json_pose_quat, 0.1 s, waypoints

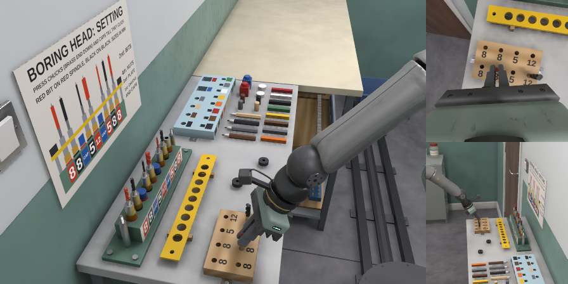R 590 336 879, 48 13 -87, 26 -97 0, 6. Base. Camera 527 861 1515, 19 -79 -59, -97 -22 -2
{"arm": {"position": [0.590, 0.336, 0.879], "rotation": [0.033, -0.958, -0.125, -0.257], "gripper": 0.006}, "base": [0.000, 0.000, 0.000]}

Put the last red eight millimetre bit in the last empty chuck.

{"arm": {"position": [0.590, 0.336, 0.904], "gripper": 0.000}}
